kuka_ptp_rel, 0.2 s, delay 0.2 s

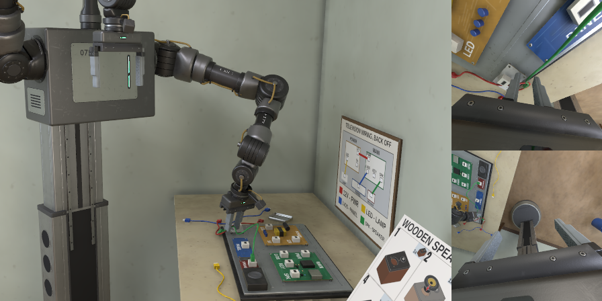R joints 151 14 -118 124 -46 42 -158, 373 -102 545, 0 0 -100, 0 -100 0, 110. L joints 73 40 -124 101 -57 -7 -38, 342 335 53, -28 3 -96, -11 -99 0, 26. Torso joints 924. Base. Camera 1452 -747 640, -71 67 -21, 68 73 2

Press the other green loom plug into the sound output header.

L: PTP_REL {A1 -0.02, A2 -0.05, A3 0.02, A4 -0.07, A5 -0.03, A6 0.06, A7 -0.03}
L: GRIP(0.0)
